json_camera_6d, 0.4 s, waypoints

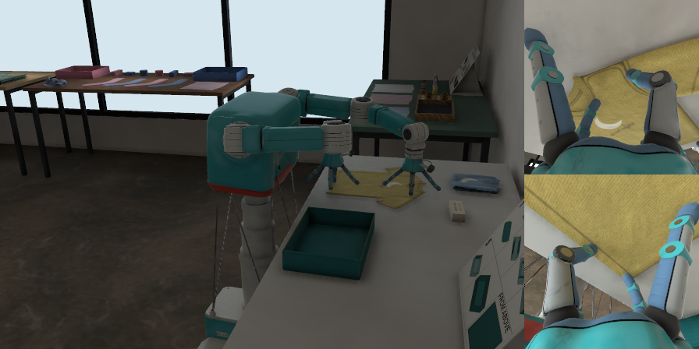R 270 34 2016, 4 93 35, -30 35 -89, 55, tips 0 -34 123, 93 0 111, 0 34 123, -96 0 109. L 547 53 1928, 4 93 36, -31 35 -88, 55, tips 0 35 123, 93 0 111, 0 -34 123, -97 0 108. Base. Camera 781, -4 -93 -35
{"right": {"position": [0.270, 0.034, 2.016], "rotation": [0.953, 0.067, -0.295, -0.299, 0.348, -0.888], "gripper": 0.055, "thumb": [0.000, -0.034, 0.123], "index": [0.093, 0.000, 0.111], "middle": [0.000, 0.034, 0.123], "ring": [-0.096, 0.000, 0.109]}, "left": {"position": [0.547, 0.053, 1.928], "rotation": [0.950, 0.077, -0.301, -0.309, 0.354, -0.883], "gripper": 0.055, "thumb": [0.000, 0.035, 0.123], "index": [0.093, 0.000, 0.111], "middle": [0.000, -0.034, 0.123], "ring": [-0.097, 0.000, 0.108]}, "base": [0.000, 0.000, 0.000]}

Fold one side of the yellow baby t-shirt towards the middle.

{"right": {"position": [0.270, 0.043, 2.019], "rotation": [0.953, 0.066, -0.295, -0.299, 0.349, -0.888], "gripper": 0.056, "thumb": [0.000, -0.034, 0.123], "index": [0.096, 0.000, 0.108], "middle": [0.000, 0.034, 0.123], "ring": [-0.097, 0.000, 0.109]}, "left": {"position": [0.547, 0.064, 1.932], "rotation": [0.950, 0.076, -0.303, -0.309, 0.354, -0.883], "gripper": 0.056, "thumb": [0.000, 0.035, 0.123], "index": [0.097, 0.000, 0.108], "middle": [0.000, -0.034, 0.123], "ring": [-0.096, 0.000, 0.108]}, "base": [0.000, 0.000, 0.000]}
